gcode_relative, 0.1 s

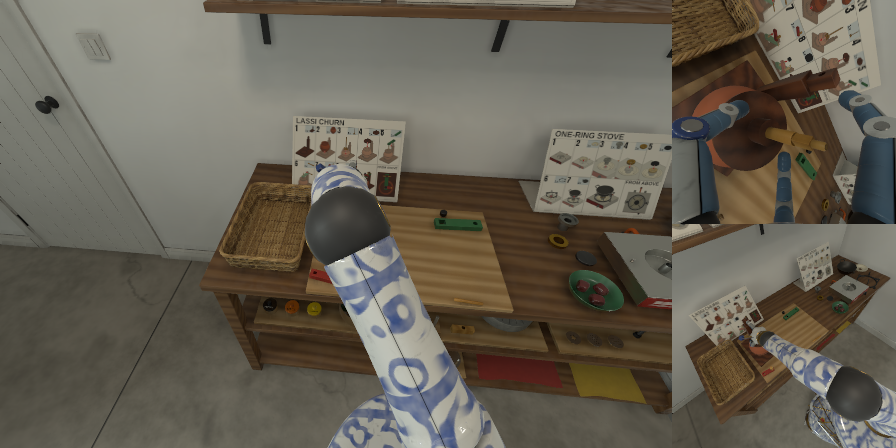R 739 178 239, 74 -3 -67, 33 -86 40, 100, tips 0 -52 147, 64 37 146, -41 24 147. Base. Camera 21 159 825, 70 7 -71, 9 -100 0

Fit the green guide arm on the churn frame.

G91 G1 X-3.4 Y-3.1 Z14.9 A0.0 B0.0 C0.3 S92.3
M100 (index) -3.1 -1.8 0.1
